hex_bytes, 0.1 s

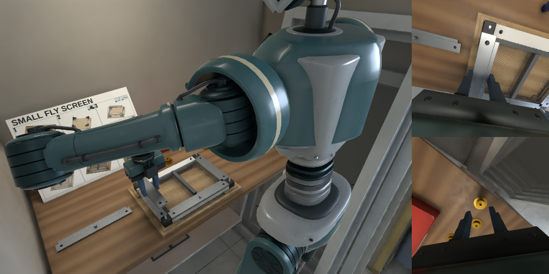R 113 588 1050, 0 100 0, 100 0 -3, 39. L -198 576 604, 0 100 0, 78 0 63, 33. Base. Camera 1479, -2 54 84, 100 4 0

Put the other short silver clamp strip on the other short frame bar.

800800800800800800A5C8047FB8017F580180ACAA800800800
